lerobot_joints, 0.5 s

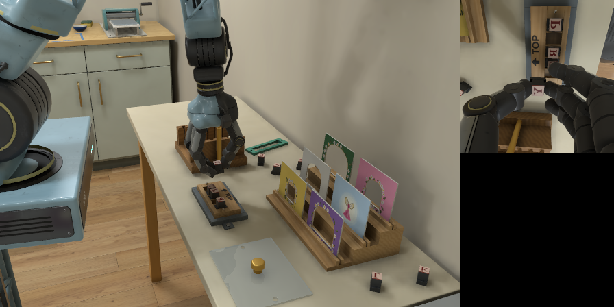R joints 5 27 41 137 -49 26 -108, 452 223 896, 8 1 -100, -99 -10 -8, 13, tips 0 -18 176, 30 24 178, 0 18 180, -30 24 178. Torso joints 493. Camera 274 -733 1378, 19 88 -43, 98 -21 1
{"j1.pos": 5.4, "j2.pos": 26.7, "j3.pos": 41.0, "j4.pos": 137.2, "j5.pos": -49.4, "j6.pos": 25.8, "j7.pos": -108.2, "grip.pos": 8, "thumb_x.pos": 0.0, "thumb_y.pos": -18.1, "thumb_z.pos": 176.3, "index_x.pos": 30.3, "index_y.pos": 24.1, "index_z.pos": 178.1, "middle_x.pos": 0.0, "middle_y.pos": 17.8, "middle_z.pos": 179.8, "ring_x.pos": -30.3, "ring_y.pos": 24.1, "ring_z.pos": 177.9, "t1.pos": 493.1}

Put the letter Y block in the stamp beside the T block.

{"j1.pos": 3.8, "j2.pos": 27.8, "j3.pos": 39.7, "j4.pos": 139.3, "j5.pos": -51.8, "j6.pos": 23.8, "j7.pos": -107.3, "grip.pos": 0, "thumb_x.pos": 0.0, "thumb_y.pos": -9.0, "thumb_z.pos": 172.9, "index_x.pos": 30.3, "index_y.pos": 24.5, "index_z.pos": 178.7, "middle_x.pos": 0.0, "middle_y.pos": 2.4, "middle_z.pos": 173.9, "ring_x.pos": -30.3, "ring_y.pos": 23.7, "ring_z.pos": 178.6, "t1.pos": 493.1}
